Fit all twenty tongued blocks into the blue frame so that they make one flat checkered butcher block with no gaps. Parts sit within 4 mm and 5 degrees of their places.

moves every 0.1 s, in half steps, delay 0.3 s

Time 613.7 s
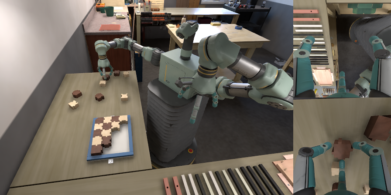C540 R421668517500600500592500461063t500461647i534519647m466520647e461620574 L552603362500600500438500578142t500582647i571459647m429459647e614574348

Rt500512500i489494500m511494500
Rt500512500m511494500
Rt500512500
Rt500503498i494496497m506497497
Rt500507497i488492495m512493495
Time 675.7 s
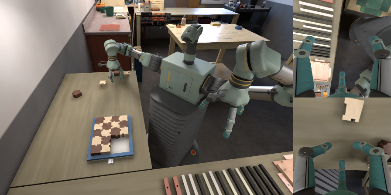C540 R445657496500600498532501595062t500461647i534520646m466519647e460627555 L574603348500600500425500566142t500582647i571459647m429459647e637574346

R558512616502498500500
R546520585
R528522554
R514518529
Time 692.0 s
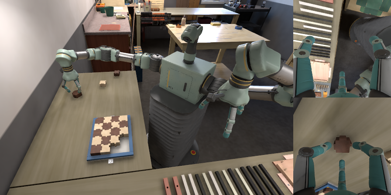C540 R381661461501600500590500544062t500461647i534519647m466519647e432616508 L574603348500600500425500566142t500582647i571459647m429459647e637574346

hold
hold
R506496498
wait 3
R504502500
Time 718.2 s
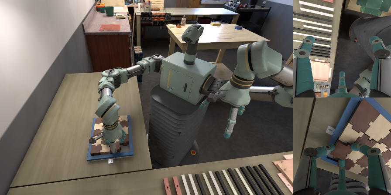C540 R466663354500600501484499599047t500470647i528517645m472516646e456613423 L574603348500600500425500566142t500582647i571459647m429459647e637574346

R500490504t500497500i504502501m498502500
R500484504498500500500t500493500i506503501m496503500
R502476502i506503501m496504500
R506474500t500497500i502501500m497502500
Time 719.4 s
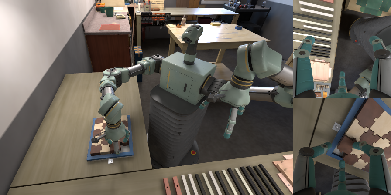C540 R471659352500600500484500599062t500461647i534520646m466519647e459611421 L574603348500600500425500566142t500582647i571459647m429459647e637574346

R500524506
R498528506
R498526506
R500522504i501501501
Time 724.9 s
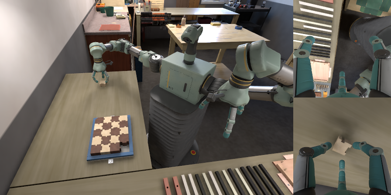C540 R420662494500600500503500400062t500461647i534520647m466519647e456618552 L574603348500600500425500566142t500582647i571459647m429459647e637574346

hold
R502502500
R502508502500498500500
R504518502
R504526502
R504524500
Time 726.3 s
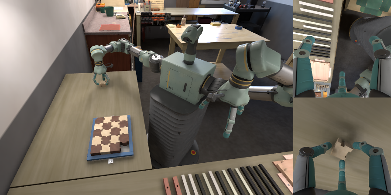C540 R420668494500600500504500400062t500461647i534520647m466519647e457618553 L574603348500600500425500566142t500582647i571459647m429459647e637574346

Rt500503498i496498498m504498498
Rt500506497i490494496m510494496
Rt500510495i485491493m515491493
Rt500512496i484491494m516491494
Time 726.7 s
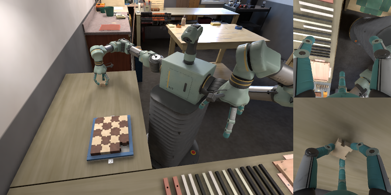C540 R420667494500600500504500400048t500470648i529517648m471516648e457618553 L574603348500600500425500566142t500582647i571459647m429459647e637574346

Rt500511496m515492494
Ri485492494
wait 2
R502492500
R502486500
R502470500
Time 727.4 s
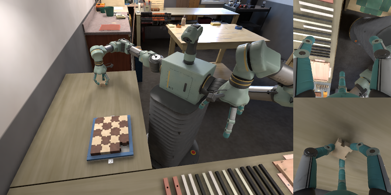C540 R420668494500600500504500400046t500471647i528516647m472515647e457618553 L574603348500600500425500566142t500582647i571459647m429459647e637574346

R504454496500498500500
R511440481500486502500
R519436459500472502500
R533446428500450500500
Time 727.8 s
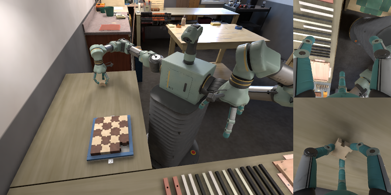C540 R420665494500600500504500400046t500471647i528516647m472515647e457618552 L574603348500600500425500566142t500582647i571459647m429459647e637574346

R545462399500432500500
R552478377500416500500i485493494m516493494
R557490366500410500500
R559494364500406498500e428514377 Le498498500
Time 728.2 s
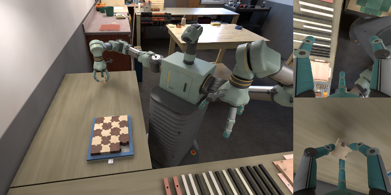C540 R423655486500600500523500403046t500471647i528516647m472515647e452618548 L574603348500600500425500566142t500582647i571459647m429459647e637574346

R561496362500406498500e437500371 Le496498500
R561496364498406500500e447490368
R561496364498406500500
R559496364498406500500
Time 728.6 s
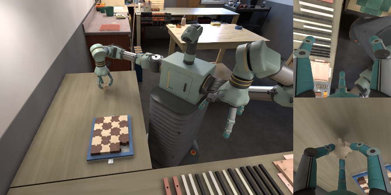C540 R432654463500600500569500428046t500471646i528516646m472516647e440622530 L574603348500600500425500566142t500582647i571459647m429459647e637574346

R559498362500406500500
R559498362500408500500
R559498362498408500500
R559496364498406500500
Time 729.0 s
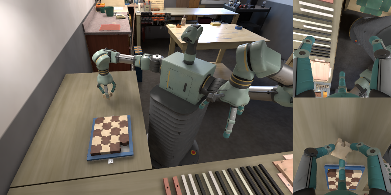C540 R441654442500600500595500469046t500471646i528516646m472516647e431620507 L574603348500600500425500566142t500582647i571459647m429459647e637574346

R559496364498406500500
R559496364498406500500
R559498364498406500500
R559498364498406500500i484493494
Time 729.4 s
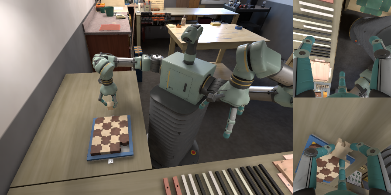C540 R452654415500600501595500531046t500471646i528516646m472516647e430617481 L574603348500600500425500566142t500582647i571459647m429459647e637574346

R559498366498406500500
R557496366498406500500e563478370
R557496366498406500500
R557500368498410500500
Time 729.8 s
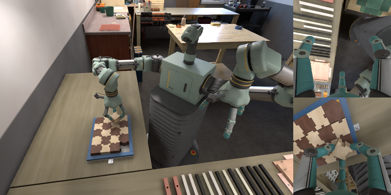C540 R462654392500600501565499576046t500471646i528516646m472516647e435612457 L574603348500600500425500566142t500582647i571459647m429459647e637574346

R553504375498414500500
R543510401498430500500
R531516428498446500500
R517514459498468500500
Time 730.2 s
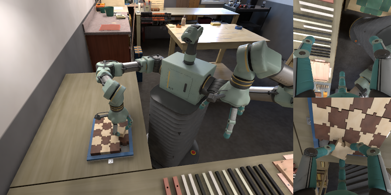C540 R472654368500600501515499599046t500471646i528516646m472516647e447607436 L574603348500600500425500566142t500582647i571459647m429459647e637574346

R507510482
hold
hold
Ri484494495m516493494
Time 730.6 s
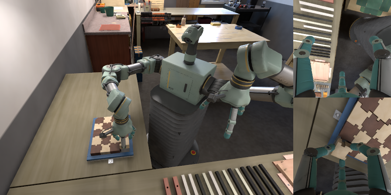C540 R478657356500600501485499599046t500471646i528516646m472516647e457606423 L574603348500600500425500566142t500582647i571459647m429459647e637574346

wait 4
R498498506
hold
hold
hold
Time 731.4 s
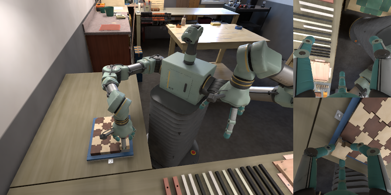C540 R478657355500600501484499599046t500471646i528517646m472516647e458607423 L574603348500600500425500566142t500582647i571459647m429459647e637574346

R498498504500502500500
R498500502502504500500
hold
Rt500509497m517494494
R500498502
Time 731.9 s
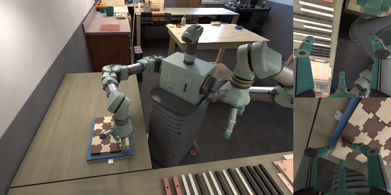C540 R477657356500600501485499599046t500471646i528517646m472516647e458607423 L574603348500600500425500566142t500582647i571459647m429459647e637574346

hold
hold
R500500502
R502500502
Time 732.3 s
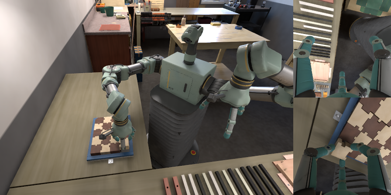C540 R477658355500600502486498599046t500471646i528517647m472516647e458607422 L574603348500600500425500566142t500582647i571459647m429459647e637574346

R502504502
R502504502
R500506504
R500504504
R500504504
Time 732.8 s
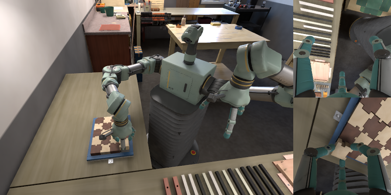C540 R477658355500600502486498599046t500471646i528517647m472516647e458607422 L574603348500600500425500566142t500582647i571459647m429459647e637574346

hold
hold
hold
R500500504
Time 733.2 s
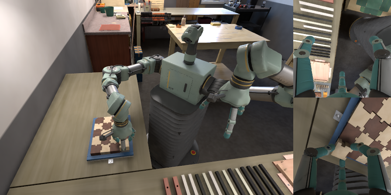C540 R477659355500600501486499599046t500471646i528517647m472517647e458608422 L574603348500600500425500566142t500582647i571459647m429459647e637574346

R500504504500498502500
R498510506
R498516506
R498520506i483494494
R498522506
R498520504
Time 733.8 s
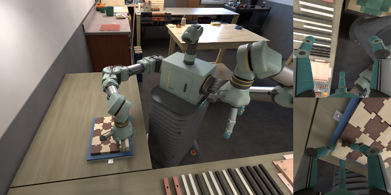C540 R477660355499600501485498599046t500471646i528517647m472517647e458608422 L574603348500600500425500566142t500582647i571459647m429459647e637574346

R498516504
hold
R498514504500500498500
hold
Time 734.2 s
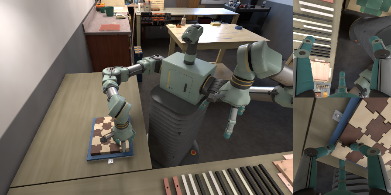C540 R477663355499600501485499599046t500471646i528517646m472516647e457610422 L574603348500600500425500566142t500582647i571459647m429459647e637574346

hold
hold
R500506504t500506498i488495497m514496495
R500500504t500502499i496498499m505499499
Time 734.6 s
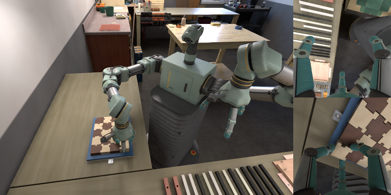C540 R477663355498600501485499599047t500471646i527517645m472516647e457610422 L574603348500600500425500566142t500582647i571459647m429459647e637574346

R500498502t500499500i501500500m499500500
Rt500498500i502501500m498501500
R500490504t500497500i503502500m498502500
R500484504498500498500t500496500i504503500m497502500
R500476506t500493500i506503501m496503500
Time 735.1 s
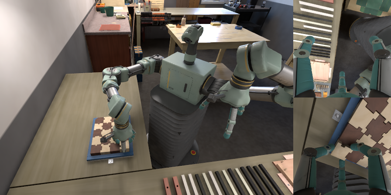C540 R477663355499600501485498599048t500470646i528517645m470516647e457610422 L574603348500600500425500566142t500582647i571459647m429459647e637574346

R497474512i503501501m498502500
R494478530498500500500
R491486547
R490494553
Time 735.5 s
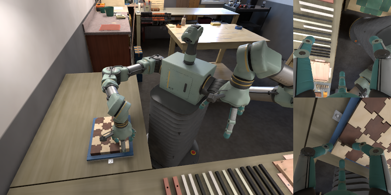C540 R477661356500600501485499599060t500463646i533520646m466519647e457609423 L574603348500600500425500566142t500582647i571459647m429459647e637574346

R491498545e472510530
R494502530e483516517
R497506514e494516504
R500512506e498514500
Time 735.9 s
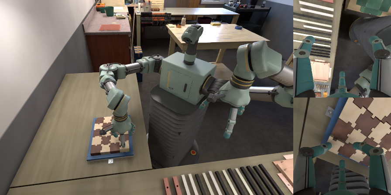C540 R475659362500600500485500599062t500461646i533520646m466520647e453608428 L574603348500600500425500566142t500582647i571459647m429459647e637574346

R502518504
R500524504
R500528504
R500524504
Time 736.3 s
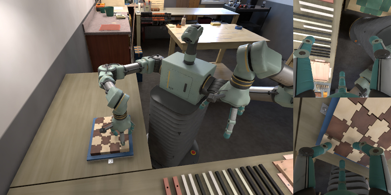C540 R475660365500600500485500599062t500461646i533520646m466520647e450610430 L574603348500600500425500566142t500582647i571459647m429459647e637574346

R500522504t500499501i501500501
hold
R500522502
Ri501500502
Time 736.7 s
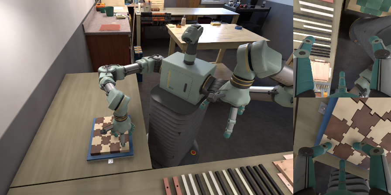C540 R475663365499600499485501599062t500461646i533520645m466520647e450612430 L574603348500600500425500566142t500582647i571459647m429459647e637574346

hold
Ri501499502
Rt500498501
R500514504i501499503
R500500504i502498503
R500484504t500488501i510503503m493504500
R500468504t500477500i520510501m485508500
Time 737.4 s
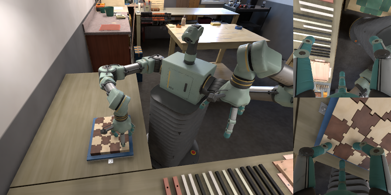C540 R475663365499600499486501599061t500462646i533520645m466520647e450612430 L574603348500600500425500566142t500582647i571459647m429459647e637574346

R499446514t500475499i531516498m479512500
R498424528t500476499i524515498m477513500
R494414552t500478499i520513498m476514499
R491414578t500486500m483510499
